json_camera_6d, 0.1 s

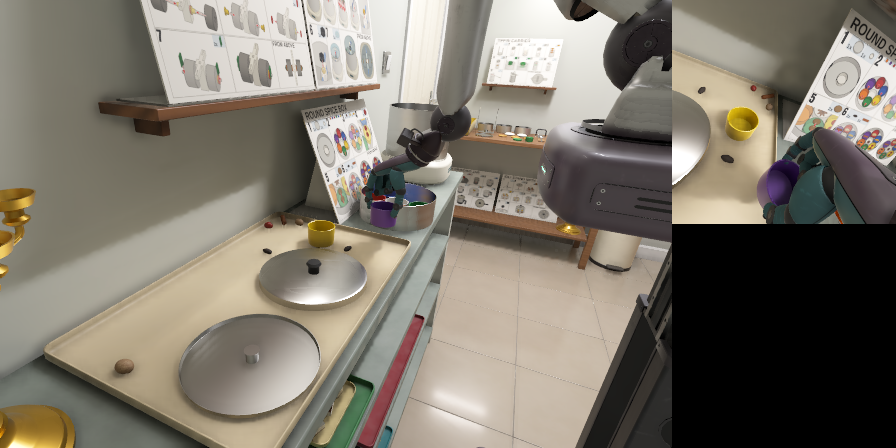R 104 -37 863, -13 94 31, -70 -31 64, 36, tips 15 12 124, 15 80 125, 6 45 62, -10 42 56, -22 42 51. Base. Camera 400, 4 -92 -40
{"arm": {"position": [0.104, -0.037, 0.863], "rotation": [-0.699, 0.132, -0.703, -0.702, -0.311, 0.640], "gripper": 0.036, "thumb": [0.015, 0.012, 0.124], "index": [0.015, 0.080, 0.125], "middle": [0.006, 0.045, 0.062], "ring": [-0.010, 0.042, 0.056], "little": [-0.022, 0.042, 0.051]}, "base": [0.000, 0.000, 0.000]}

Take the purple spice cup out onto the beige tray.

{"arm": {"position": [0.103, 0.007, 0.836], "rotation": [-0.642, 0.156, -0.751, -0.757, -0.290, 0.586], "gripper": 0.020, "thumb": [0.016, 0.028, 0.122], "index": [0.016, 0.065, 0.123], "middle": [0.006, 0.044, 0.063], "ring": [-0.010, 0.042, 0.056], "little": [-0.021, 0.042, 0.050]}, "base": [0.000, 0.000, 0.000]}
